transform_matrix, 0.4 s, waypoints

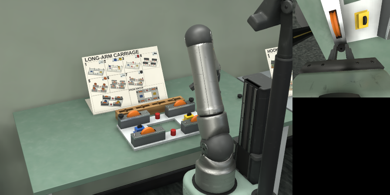R -175 -385 83, 0 0 -100, -13 -99 0, 25. Base. Camera 704 950 959, -35 -82 -45, -92 40 -3
matrix: 0.992 -0.128 -0.002 -0.175 -0.128 -0.992 -0.002 -0.385 -0.002 0.002 -1.000 0.083; gripper: 0.025
base: 0.000 0.000 0.000

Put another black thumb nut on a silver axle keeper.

matrix: 0.614 -0.790 -0.003 -0.174 -0.790 -0.614 0.000 -0.385 -0.002 0.002 -1.000 0.083; gripper: 0.000
